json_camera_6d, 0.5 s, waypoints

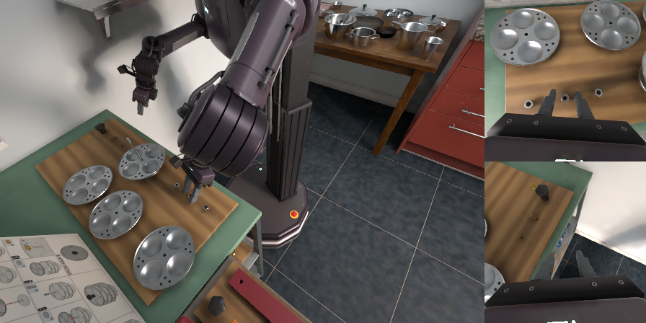R -414 -223 950, -39 53 75, 14 -77 62, 42. L -168 105 727, -35 81 47, -61 -58 54, 36. Base. Camera 1460, -9 -63 -77
{"right": {"position": [-0.414, -0.223, 0.950], "rotation": [-0.910, -0.345, -0.228, 0.138, -0.773, 0.619], "gripper": 0.042}, "left": {"position": [-0.168, 0.105, 0.727], "rotation": [-0.713, 0.100, -0.694, -0.609, -0.580, 0.541], "gripper": 0.036}, "base": [0.000, 0.000, 0.000]}

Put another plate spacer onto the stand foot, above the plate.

{"right": {"position": [-0.414, -0.223, 0.950], "rotation": [-0.910, -0.346, -0.229, 0.138, -0.773, 0.619], "gripper": 0.042}, "left": {"position": [-0.166, 0.116, 0.741], "rotation": [-0.713, 0.100, -0.694, -0.608, -0.583, 0.540], "gripper": 0.036}, "base": [0.000, 0.000, 0.000]}
